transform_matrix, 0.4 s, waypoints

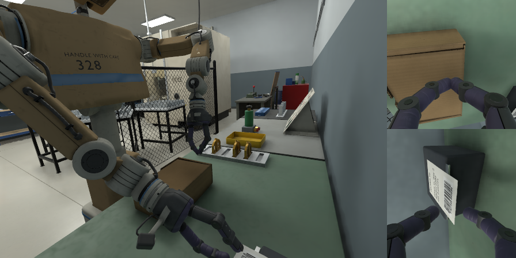R 621 -179 87, 87 12 -49, -50 6 -87, 30, tips 0 -24 146, 0 23 147. L 408 90 141, 14 -31 -94, 99 -1 15, 0, tips 0 5 146, 0 -6 146. Base. Camera 716 -403 377, -53 81 -26, 85 53 -8
right matrix: 0.077 -0.496 0.865 0.621 -0.990 0.062 0.123 -0.179 -0.115 -0.866 -0.486 0.087; gripper: 0.030; thumb: 0.000 -0.024 0.146; index: 0.000 0.023 0.147
left matrix: 0.059 0.988 0.143 0.408 0.950 -0.011 -0.312 0.090 -0.307 0.154 -0.939 0.141; gripper: 0.000; thumb: 0.000 0.005 0.146; index: 0.000 -0.006 0.146
base: 0.000 0.000 0.000

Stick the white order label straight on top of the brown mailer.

right matrix: 0.078 -0.495 0.866 0.633 -0.990 0.062 0.124 -0.183 -0.115 -0.867 -0.485 0.078; thumb: 0.000 -0.023 0.147
left matrix: 0.059 0.988 0.142 0.408 0.950 -0.011 -0.312 0.090 -0.307 0.154 -0.939 0.141; thumb: 0.000 -0.005 0.141; index: 0.000 0.011 0.138
